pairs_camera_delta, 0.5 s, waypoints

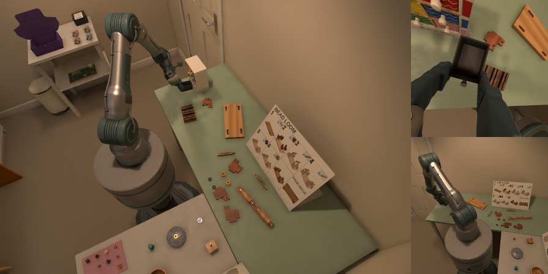R -148 -303 1470, 42 60 69, 27 64 -72, 55. Base. Camera 1164, -10 -56 -82

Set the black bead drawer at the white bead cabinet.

position x=-37 y=-101 z=+51 rotation rx=+11.4 ry=-4.5 rz=-8.4 grip=-9 | base forward=+0 left=+0 turn_left=+0.0
